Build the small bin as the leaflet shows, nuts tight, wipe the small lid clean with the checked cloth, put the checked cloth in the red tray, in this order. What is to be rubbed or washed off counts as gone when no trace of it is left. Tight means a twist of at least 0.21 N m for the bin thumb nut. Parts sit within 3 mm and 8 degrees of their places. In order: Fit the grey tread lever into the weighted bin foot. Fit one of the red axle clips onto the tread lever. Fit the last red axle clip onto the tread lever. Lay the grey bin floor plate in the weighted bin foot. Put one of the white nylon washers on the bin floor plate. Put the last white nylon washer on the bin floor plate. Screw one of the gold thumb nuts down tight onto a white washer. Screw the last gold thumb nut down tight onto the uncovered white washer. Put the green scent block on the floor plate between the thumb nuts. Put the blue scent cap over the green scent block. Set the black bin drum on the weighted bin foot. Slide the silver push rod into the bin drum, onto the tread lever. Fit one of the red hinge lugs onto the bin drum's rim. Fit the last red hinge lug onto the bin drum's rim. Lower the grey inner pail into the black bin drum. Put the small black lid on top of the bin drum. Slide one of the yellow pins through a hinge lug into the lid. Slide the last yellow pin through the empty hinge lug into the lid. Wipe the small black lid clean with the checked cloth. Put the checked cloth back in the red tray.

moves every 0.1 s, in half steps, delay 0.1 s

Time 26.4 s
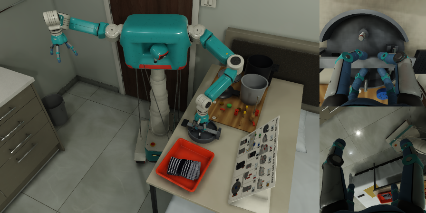C544 R357700566500600501599500489126t500427623i572500623m500572623r428500623e344680629 L555802508500600500406500466032t500523622i523500622m500477622r477500622e603720554

Li490503496m499510496r512503495
L500496503i490503496m499510496r512503495
Li490503496m499510496r512503495
L500500503t500491496i490503496m499510496r512503495
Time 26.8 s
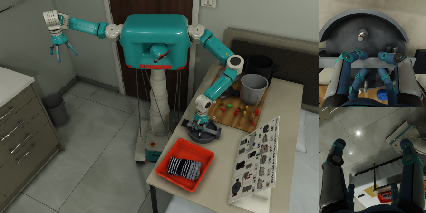C544 R357700566500600501599500489126t500427623i572500623m500572623r428500623e344680629 L555802508500600500406500466033t500523622i523500622m500477622r477500622e603720554

L500502503501500501500i490503496m499510496r512503495
L500506503i490503496m499510496r512503495
L501508501i490503496m499510496r512503495
L501510501t500492497i490503496m499510496r512503495
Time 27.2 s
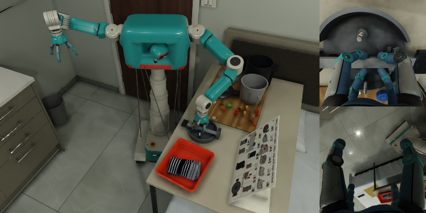C544 R357700566500600501599500489126t500427623i572500623m500572623r428500623e344680629 L555803508499600501406499466032t500523622i523500622m500477622r477500622e603721554

L499508501i490503496m499510496r512503495
Li490503496m499510496r512503495
Li490503496m499510496r512503495
Lt500491496i490503496m499510496r512503495
